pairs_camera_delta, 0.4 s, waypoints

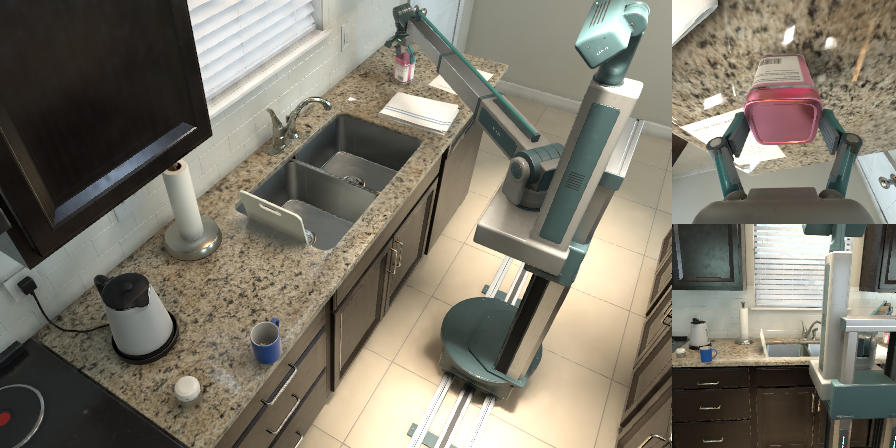R 324 -772 2427, 16 61 78, -59 -57 57, 81. Camera 1281, 1 -71 -70

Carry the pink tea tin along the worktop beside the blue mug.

position x=-8 y=+20 z=-82 rotation rx=+0.0 ry=-0.7 rz=-0.7 grip=-10
